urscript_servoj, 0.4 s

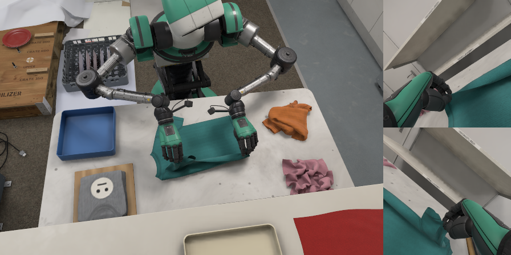R joints 100 57 -71 116 33 -65 63, 681 -170 93, 43 2 -90, 90 3 43, 0, tips 15 47 122, 20 58 126, 3 55 125, -12 51 122, -28 53 109. L joints 100 42 -83 111 10 -72 81, 702 92 54, 56 2 -83, -83 -3 -56, 0, tips 16 -47 122, 21 -59 126, 4 -54 125, -12 -52 122, -28 -53 109. Torso joints 60. Base. Camera 1168 -263 1093, -51 15 -85, 25 97 2
servoj([1.7428, 0.9869, -1.2329, 2.0205, 0.5712, -1.1404, 1.1057]) # right
rq_move(255) # right
set_thumb([0.015, 0.047, 0.122]) # right
set_index([0.020, 0.058, 0.126]) # right
set_middle([0.003, 0.055, 0.125]) # right
set_ring([-0.012, 0.051, 0.122]) # right
set_little([-0.028, 0.053, 0.109]) # right
servoj([1.7521, 0.7299, -1.4435, 1.9297, 0.1821, -1.2490, 1.4202]) # left
rq_move(255) # left
set_thumb([0.016, -0.047, 0.122]) # left
set_index([0.021, -0.059, 0.126]) # left
set_middle([0.004, -0.054, 0.125]) # left
set_ring([-0.012, -0.052, 0.122]) # left
set_little([-0.028, -0.053, 0.109]) # left
set_torso([0.060])
set_base([0.000, 0.000, 0.0000])

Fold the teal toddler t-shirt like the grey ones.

servoj([1.6713, 1.0582, -1.2438, 2.1388, 0.4477, -1.1276, 1.2002]) # right
set_thumb([0.019, 0.070, 0.109]) # right
set_index([0.020, 0.039, 0.118]) # right
set_middle([0.004, 0.048, 0.121]) # right
servoj([1.7271, 0.7434, -1.4540, 1.9643, 0.1200, -1.2601, 1.4557]) # left
set_thumb([0.019, -0.070, 0.110]) # left
set_index([0.020, -0.040, 0.118]) # left
set_middle([0.005, -0.048, 0.122]) # left
set_ring([-0.012, -0.051, 0.122]) # left
set_base([0.000, 0.000, 0.0001])
